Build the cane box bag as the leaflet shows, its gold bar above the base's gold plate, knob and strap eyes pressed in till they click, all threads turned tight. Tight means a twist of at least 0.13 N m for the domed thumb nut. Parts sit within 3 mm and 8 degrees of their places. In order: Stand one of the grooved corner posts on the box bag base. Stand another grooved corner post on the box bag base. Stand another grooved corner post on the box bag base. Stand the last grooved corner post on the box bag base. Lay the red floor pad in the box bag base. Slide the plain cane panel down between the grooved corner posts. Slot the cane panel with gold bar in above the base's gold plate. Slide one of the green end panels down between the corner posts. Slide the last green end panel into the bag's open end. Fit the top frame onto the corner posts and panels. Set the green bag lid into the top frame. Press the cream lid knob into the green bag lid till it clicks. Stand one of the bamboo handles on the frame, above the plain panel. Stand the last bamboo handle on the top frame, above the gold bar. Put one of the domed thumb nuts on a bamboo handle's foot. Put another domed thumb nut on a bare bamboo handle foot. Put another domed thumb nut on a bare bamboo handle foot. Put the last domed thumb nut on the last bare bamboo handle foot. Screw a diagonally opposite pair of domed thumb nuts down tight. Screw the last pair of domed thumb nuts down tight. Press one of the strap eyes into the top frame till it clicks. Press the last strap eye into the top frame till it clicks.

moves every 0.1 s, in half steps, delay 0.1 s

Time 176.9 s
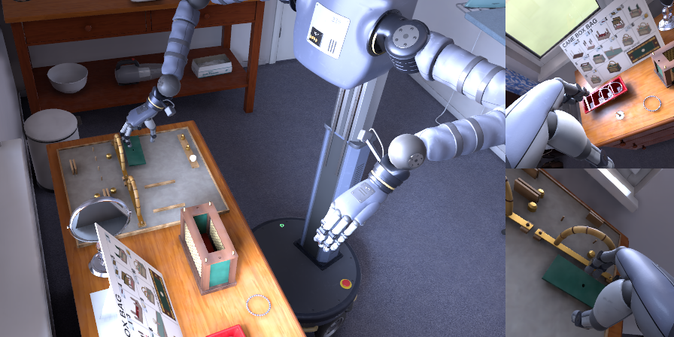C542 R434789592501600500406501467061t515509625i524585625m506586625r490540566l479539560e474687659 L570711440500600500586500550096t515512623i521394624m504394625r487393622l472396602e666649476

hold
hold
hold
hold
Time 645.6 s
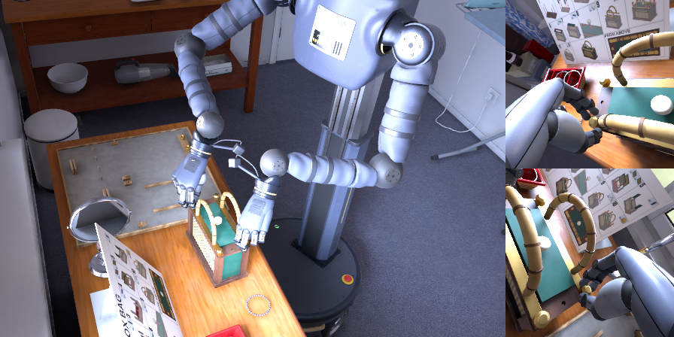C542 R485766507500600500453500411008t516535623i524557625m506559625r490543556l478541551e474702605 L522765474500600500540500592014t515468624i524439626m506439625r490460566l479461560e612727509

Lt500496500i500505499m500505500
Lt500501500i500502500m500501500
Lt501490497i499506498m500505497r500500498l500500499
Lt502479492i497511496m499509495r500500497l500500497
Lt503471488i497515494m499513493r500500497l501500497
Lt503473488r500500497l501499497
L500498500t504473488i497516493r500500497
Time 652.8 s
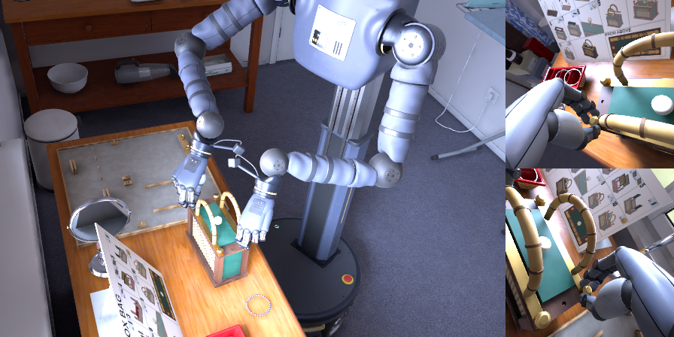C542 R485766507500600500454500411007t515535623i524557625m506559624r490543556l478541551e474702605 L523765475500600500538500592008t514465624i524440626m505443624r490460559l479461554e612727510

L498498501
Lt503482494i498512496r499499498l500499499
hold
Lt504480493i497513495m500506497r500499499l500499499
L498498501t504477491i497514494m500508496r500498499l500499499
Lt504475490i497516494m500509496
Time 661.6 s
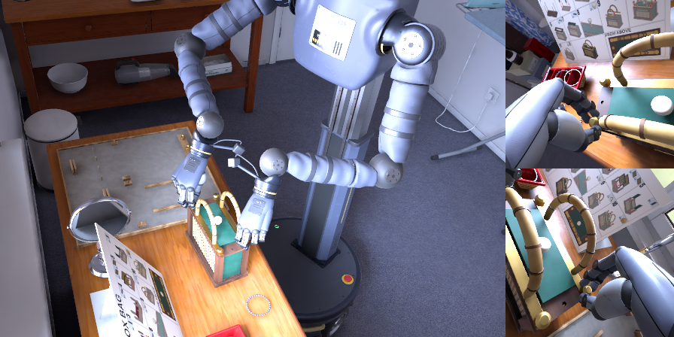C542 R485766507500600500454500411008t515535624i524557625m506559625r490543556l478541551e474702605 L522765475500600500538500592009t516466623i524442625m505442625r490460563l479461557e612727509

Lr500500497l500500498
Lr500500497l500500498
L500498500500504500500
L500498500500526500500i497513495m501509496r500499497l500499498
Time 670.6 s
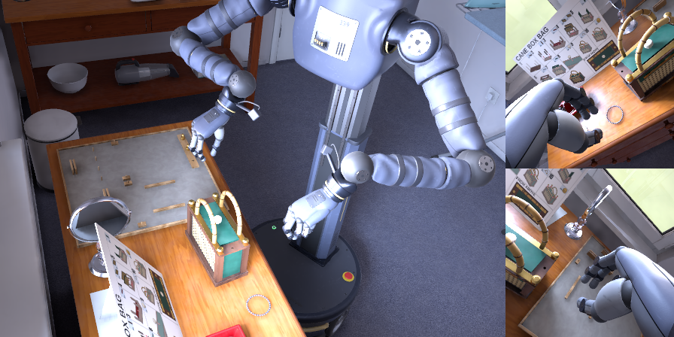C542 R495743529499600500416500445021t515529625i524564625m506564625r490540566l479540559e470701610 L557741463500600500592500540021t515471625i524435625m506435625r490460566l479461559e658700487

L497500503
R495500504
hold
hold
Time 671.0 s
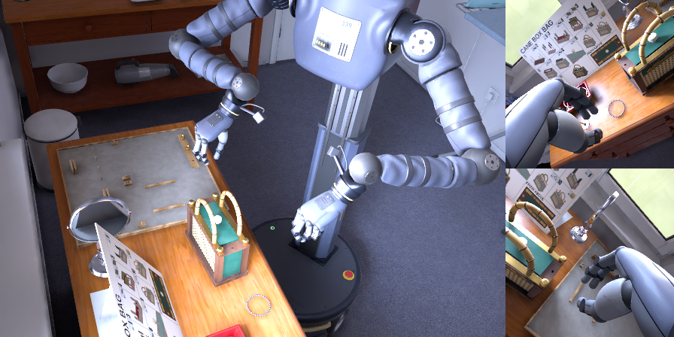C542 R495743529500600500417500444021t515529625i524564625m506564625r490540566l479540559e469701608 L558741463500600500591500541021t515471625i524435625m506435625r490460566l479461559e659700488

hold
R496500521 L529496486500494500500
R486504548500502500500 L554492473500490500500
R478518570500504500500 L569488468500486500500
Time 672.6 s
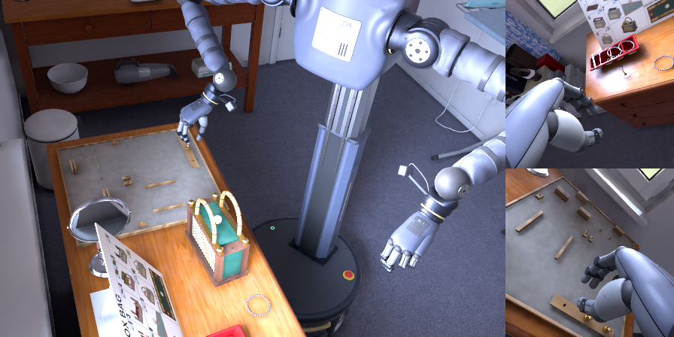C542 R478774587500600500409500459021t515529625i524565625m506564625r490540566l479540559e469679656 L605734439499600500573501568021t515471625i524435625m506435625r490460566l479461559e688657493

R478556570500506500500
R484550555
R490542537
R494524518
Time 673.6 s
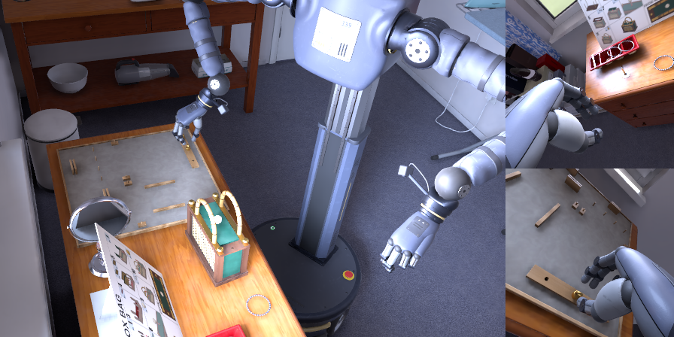C542 R474786600500600500408500462021t515529625i524565625m506564625r490540566l479540559e471679658 L605734439500600500573500568021t515471625i524435625m506435625r490460566l479461559e688657493

hold
hold
hold
R500512500
R499524503
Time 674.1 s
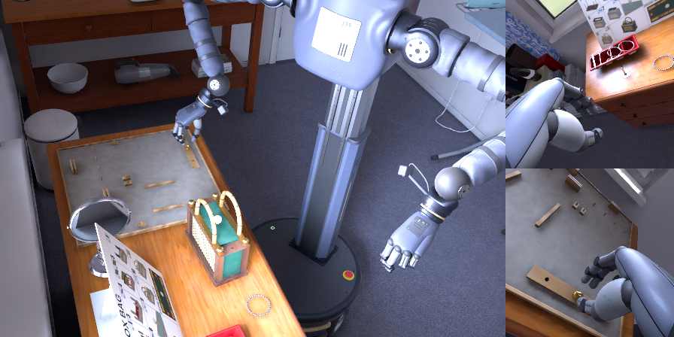C542 R474787600499600500408499462021t515529625i524565625m506564625r490540566l479540559e471680658 L605734439500600500573500568021t515471625i524435625m506435625r490460566l479461559e688657493

R499528503
R500522500e500514489
R500512500
hold
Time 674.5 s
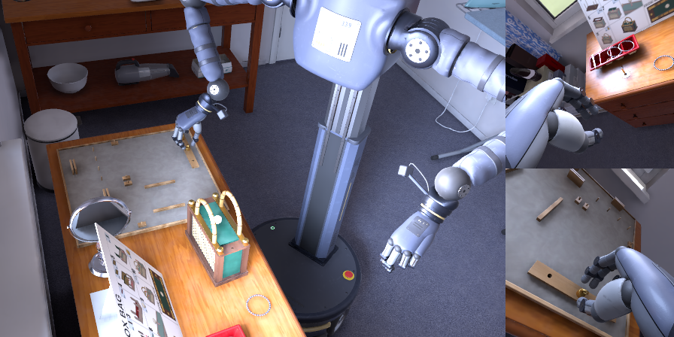C542 R474792600500600500408500462021t515529625i524565625m506564625r490540566l479540559e472683656 L605734439500600500573500568021t515471625i524435625m506435625r490460566l479461559e688657493

hold
R500500500
Rt500505500i500496500m500497501
Rt500506500i500495500m500496501
Rt500506500i500495500m500495500
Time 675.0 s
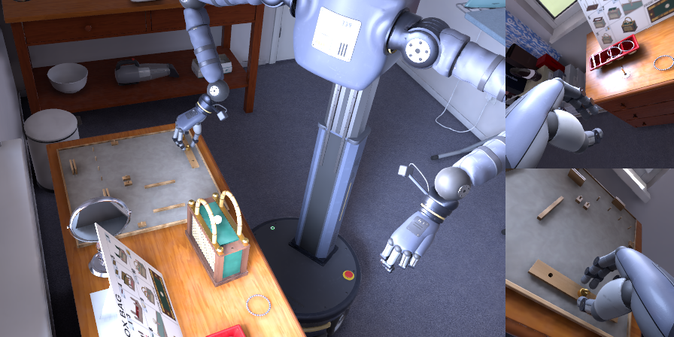C542 R473792600500600500408500462014t515532625i524561625m506562626r490540566l479540559e472683656 L605734439500600500573500568021t515471625i524435625m506435625r490460566l479461559e688657493

Rt500506500i500495500m500494500
Rt500505500i500495500m500494500
Rt500506500i500495500m500495500
Rt500506500i500494500m500494500
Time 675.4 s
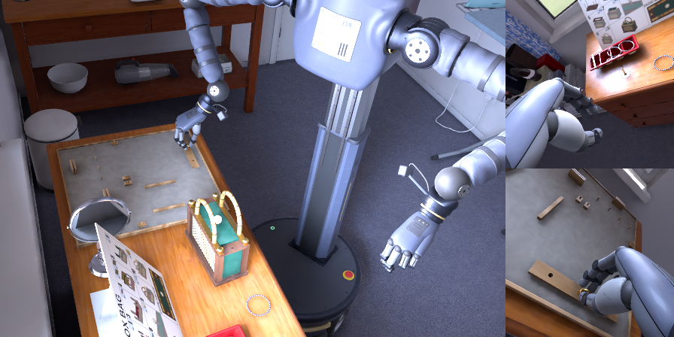C542 R473792600500600500408500462001t515539625i524555626m506555626r490540566l479540559e472683656 L605734439500600500573500568021t515471625i524435625m506435625r490460566l479461559e688657493

Rt500503499i500498500m500499499
Rt501507497i499498498m500497497r500500499
Rt501511496i498497498m500495497r500500497l500500498
Rt501512496i498495498m500494497
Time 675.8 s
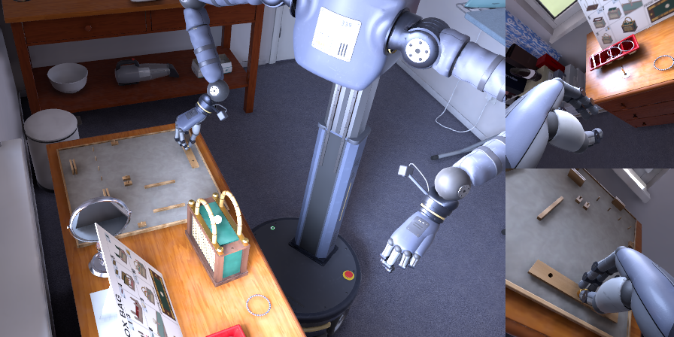C542 R473792600499600500408499462000t515541624i524554625m506555625r490540565l479540559e472683656 L605734439500600500573500568021t515471625i524435625m506435625r490460566l479461559e688657493

Rr500500497l501500497
Rt501510496m499493497r500500497
Rr500500497l501501498
Rr500500497l500500498
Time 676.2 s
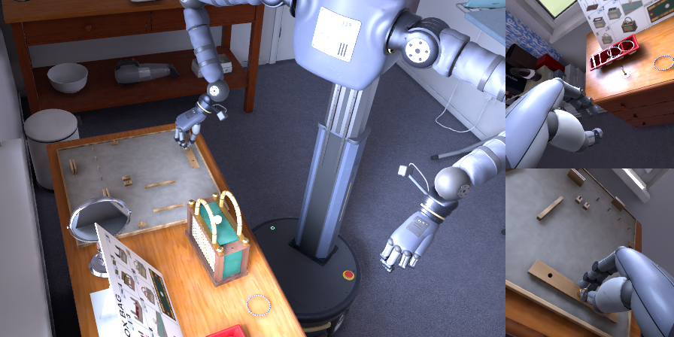C542 R473792600499600500408499462000t515542624i523554626m506555626r490540561l479540555e472683656 L605734439500600500573500568021t515471625i524435625m506435625r490460566l479461559e688657493

hold
Rm500494497r500501497l500500498
R503488501
R502468499
R502440495r499501499l500501498
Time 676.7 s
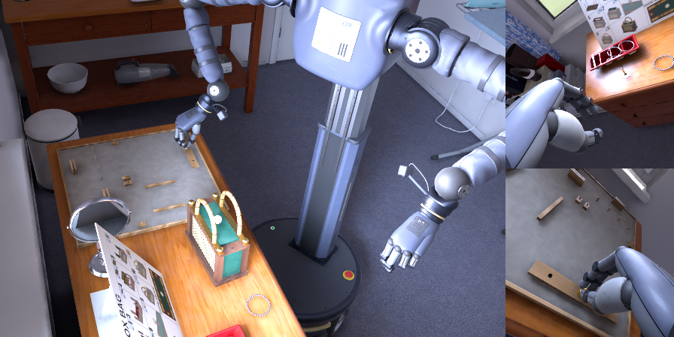C542 R474790600500600500408500462000t515542624i523554626m506554625r490541558l479540553e471681657 L605734439500600500573500568021t515471625i524435625m506435625r490460566l479461559e688657493

R503414488t501508497m500496498
R507402475t501507498i500495498m500497499r500501499
R512402462502498499500t501508498r500501499l500501499
R516406450t501509497i499495498m499496498r500501499
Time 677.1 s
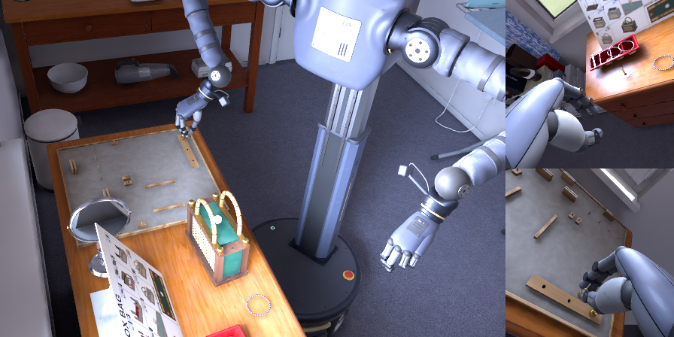C542 R475772596499600500408499462000t515541624i524554625m506553625r490542557l478541551e469670659 L605734439500600500573500568021t515471625i524435625m506435625r490460566l479461559e688657493

R518414436500498500500t501510496r500501499
R522424425t501510496i499496498m500494497
R526432417500496500500t500509497i499497499m500495498
R528440412t500507498i499498499m500496498
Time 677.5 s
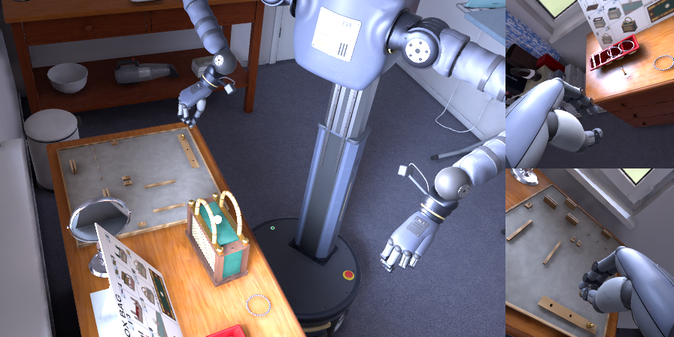C542 R479753582500600500408500460000t516545623i523552624m506553625r490543556l478542550e467673655 L605734439500600500573500568021t515471625i524435625m506435625r490460566l479461559e688657493

R530448407500498500500t500506498e485568430
R531454404499496498500t500502499i500499500m500498499r500500501l501500501
R529460400r500500502l501499502
R531466400500498500500t500504499i500498500
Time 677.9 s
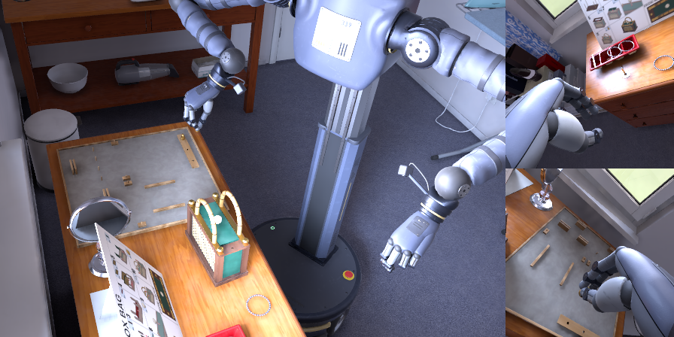C542 R485742561500600500409500458000t516544624i524553625m506553625r490543556l478542551e465688637 L605734439500600500573500568021t515471625i524435625m506435625r490460566l479461559e688657493

R533470399t499503499
R534474396498496501500r500499501l500500501
R534478396e519534381
R534482396500496500500e521522382
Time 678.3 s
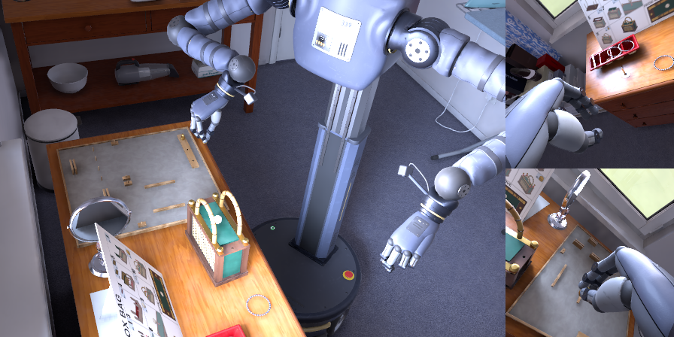C542 R492736539500600500410500456000t516544624i524553625m506553625r490542558l478541553e468700611 L605734439500600500573500568021t515471625i524435625m506435625r490460566l479461559e688657493

R534488396r500500501l500499501e528516388
R532492397498498501500e534510396
R533496394498496501500t499504499e539504403
R533500394t500505498i499498499m500497499e543498408
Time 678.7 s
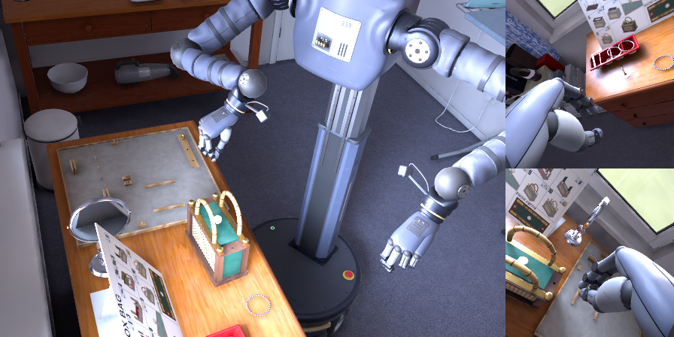C542 R500734516500600500411500454000t516544624i524553625m506552625r490542559l478540554e475702588 L605734439500600500573500568021t515471625i524435625m506435625r490460566l479461559e688657493

R534508396498498501500t500506498i499497499r499501499l501501499e546496413
R533516399498498501500t500507497m500496498r499501498l501501498e549494420
R531524400498496501500t500508497i499496498r500501497e553494425
R530538402t500509497i499495498m499495498l500501498e557496434
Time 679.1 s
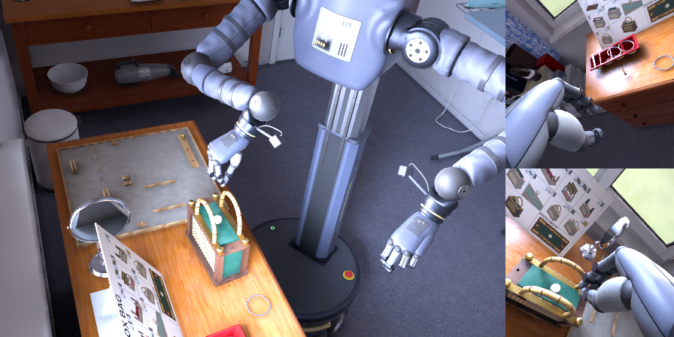C542 R507736493500600500412500452000t516544623i524553625m507552625r490542558l479541552e486701569 L605734439500600500573500568021t515471625i524435625m506435625r490460566l479461559e688657493

R529552409497498499500e560498442
R524566424
R518582445498498501500
R509582466e540510483
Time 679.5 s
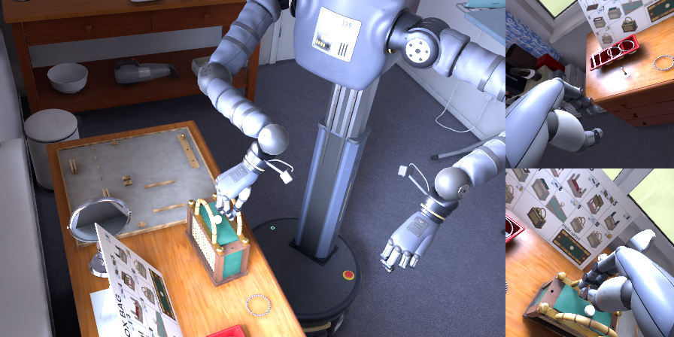C542 R513748474500600501413500451000t516544624i524553625m506552625r490543556l478542551e499701558 L605734439500600500573500568021t515471625i524435625m506435625r490460566l479461559e688657493

R504566483t500509496e518500490
R500542496e504498494
R498520501e498500501
Rt500507498i499496499m500496498
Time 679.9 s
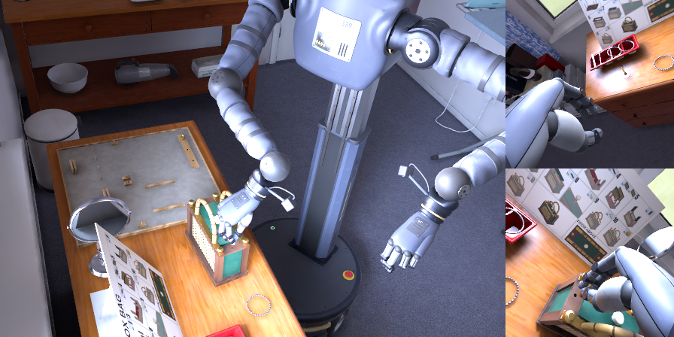C542 R514760471499600500413500451000t516545623i524553625m506552625r490543556l478542551e502701556 L605734439500600500573500568021t515471625i524435625m506435625r490460566l479461559e688657493

Rt499504499i499498499m500498499
Rt499503499r500500501l500499501
Rr500499502l500499502
R500500500499498498500
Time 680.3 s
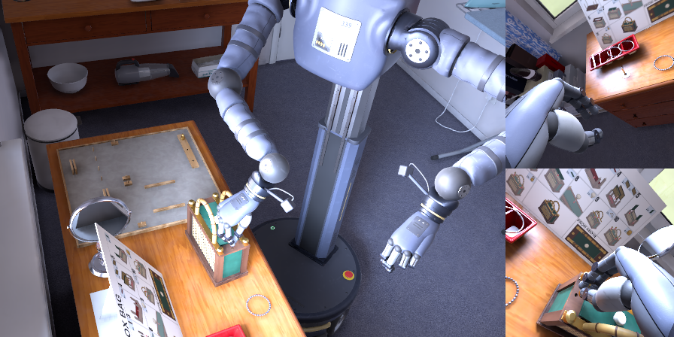C542 R514761471499600500413499450000t516544624i523553625m506552625r490543557l478541551e502701557 L605734439500600500573500568021t515471625i524435625m506435625r490460566l479461559e688657493

R501506502494494492500r500499502l501500502
R499510503490488487500
R497510503491488489500
R499506503494492492500
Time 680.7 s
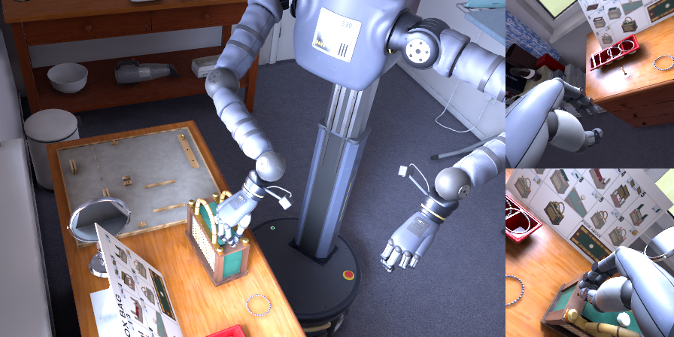C542 R514762471506600495416502445000t516544624i523552625m506552625r490541559l479541554e498703561 L605734439500600500573500568021t515471625i524435625m506435625r490460566l479461559e688657493

R501502502498496494500
R500502500498498496500
R500504500
R500506500
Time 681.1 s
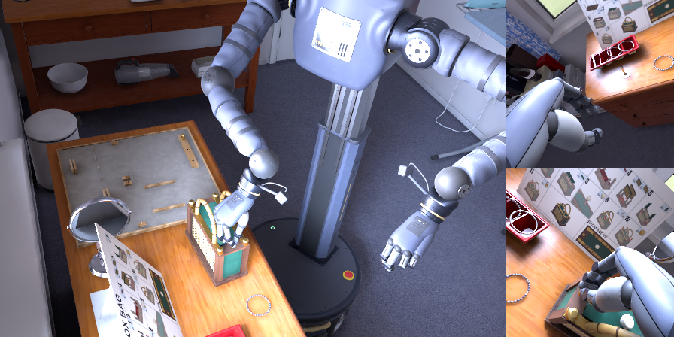C542 R514763471510599493418504443000t516544624i523553625m506552625r490541559l479541554e497704562 L605734439500600500573500568021t515471625i524435625m506435625r490460566l479461559e688657493

R501506502
R501510502
Rt500506498i500498499
Rt500507498i500497499m500497499r499501499l500500499
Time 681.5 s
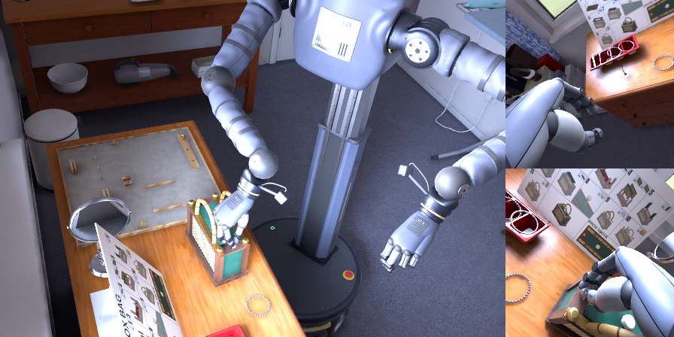C542 R514763471510599493418504443000t516544624i523552625m506552625r490541559l479541554e497704562 L605734439500600500573501568021t515471625i524435625m506435625r490460566l479461559e688657493

Rt500508497r499501498l500500498
Rt500509497i499497499m500496498r500501498
Ri499496499r500501498l500501498
R498502501501502497500
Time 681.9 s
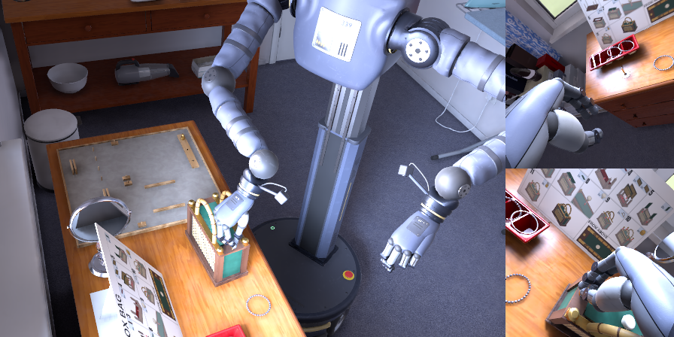C542 R514763471510599493418504443000t516544624i524552625m506552625r490542557l478541552e497704562 L605734439500600500573501568021t515471625i524435625m506435625r490460566l479461559e688657493

R498494501502506495500t500510496m500495498
R497488503502506495500t500508497i499496498m500496498r500500499
R493486505500506496500t499504498i499498499m500498499
R493490505t499503499i499499499r500500501l501499501
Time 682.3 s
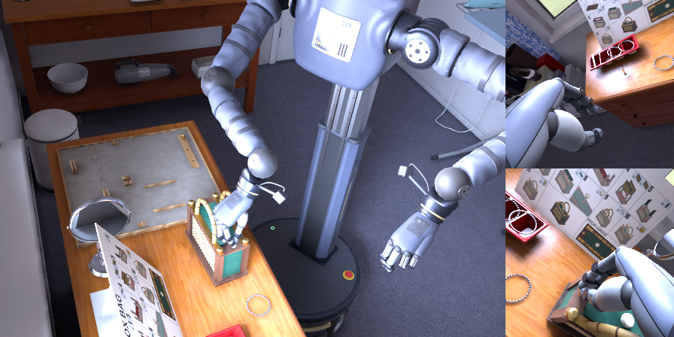C542 R514762471513599494416507446000t516544624i524552625m506552625r490543556l478542551e496703563 L605734439500600500573500568021t515471625i524435625m506435625r490460566l479461559e688657493

Rr500499502l501499502
Rr500499502
Rr500499502l500499502
R502502499
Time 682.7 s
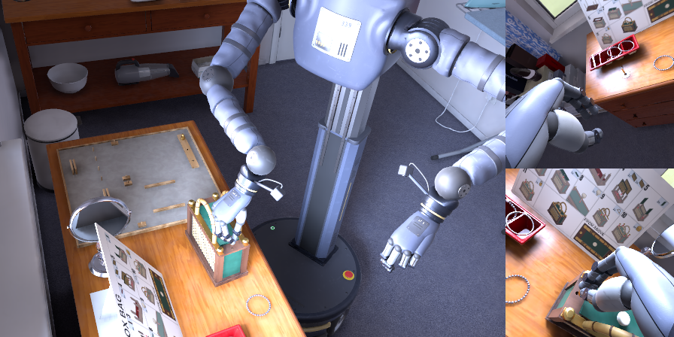C542 R513761472513599493416508447000t516544624i523552625m506552625r490542558l479541553e496703563 L605734439500600500573500568021t515471625i524435625m506435625r490460566l479461559e688657493

R504506498499496507500
R506510499497492514500
R506508499497492514500
R504504498498494510500
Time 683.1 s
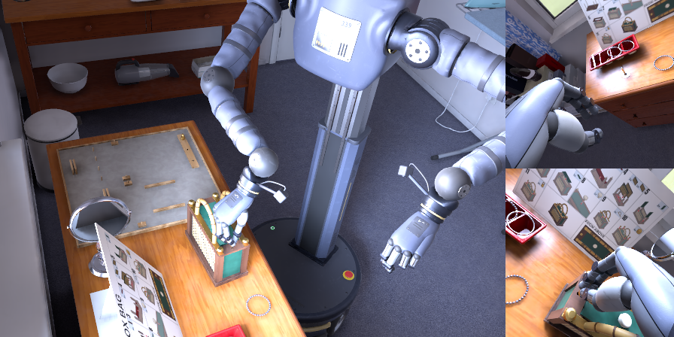C542 R514762471507599493418502443000t516544624i523552625m506552625r490541559l478540554e497704562 L605734439500600500573500568021t515471625i524435625m506435625r490460566l479461559e688657493

R502504499498496505500
hold
R500504500
R500506500
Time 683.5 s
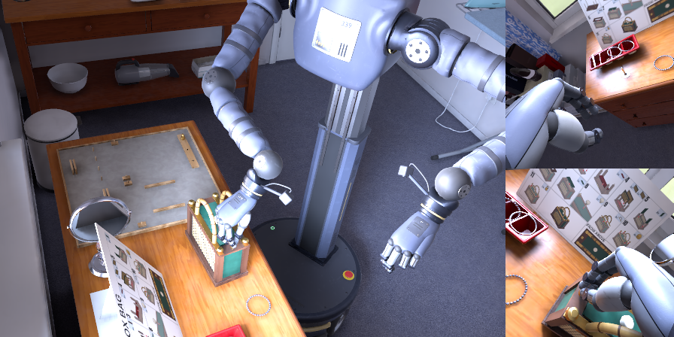C542 R514763471504600492419498442000t516544624i523552624m506552625r490541559l478540554e497704562 L605734439500600500573500568021t515471625i524435625m506435625r490460566l479461559e688657493

R501506502
R499506503
R499506503
Rt499505498i499497499
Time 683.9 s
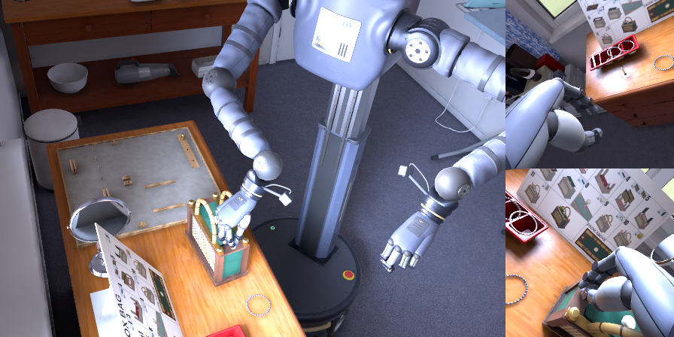C542 R514764471504600492419498442000t517544624i523552625m506552625r490541559l478540554e498704562 L605734439500600500573500568021t515471625i524435625m506435625r490460566l479461559e688657493

Rt499506498m500497499r500501499l500501499
Rt499507497i499496499r500501498
Rt500510496i499495498m500495498l500501498
R498506501t501517493i498491497m499492496
R498508501t501520491i498490496m499491495r500501499
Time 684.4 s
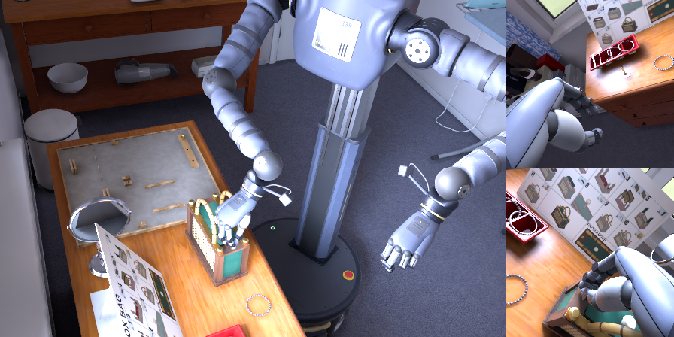C542 R514764471504600492419498442000t517544624i523552625m506552625r490542558l478541552e498704562 L605734439500600500573500568021t515471625i524435625m506435625r490460566l479461559e688657493

R499512503r500501499
R499514503
R499514503
R499516503r500500499
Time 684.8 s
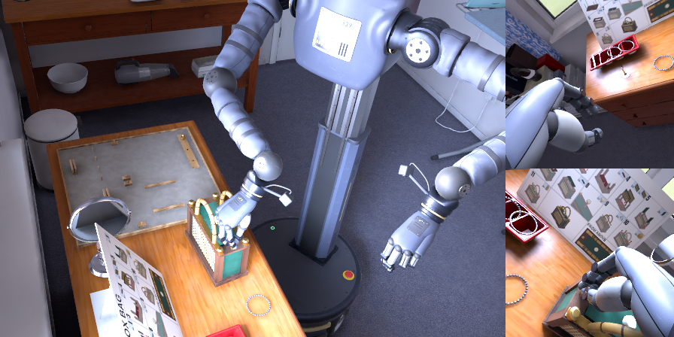C542 R515764471503600491419498441000t517544624i524551625m506552624r490543557l478541552e498705562 L605734439500600500573501568021t515471625i524435625m506435625r490460566l479461559e688657493

R499518503
R499520503l500500499
R498522501
R498524501
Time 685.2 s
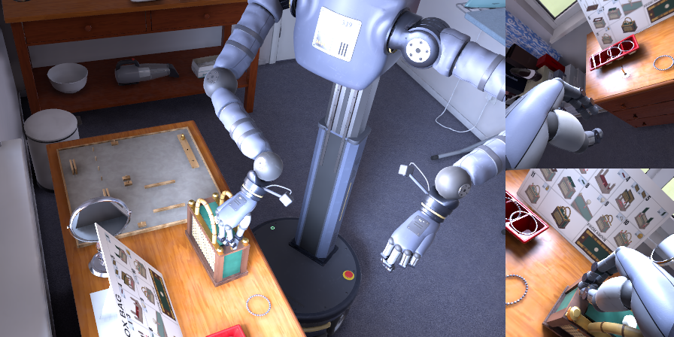C542 R515764471503600491419497441000t517544624i524551625m506552624r490543556l478541551e498705562 L605734439500600500573501568021t515471625i524435625m506435625r490460566l479461559e688657493

hold
hold
R499528503
hold
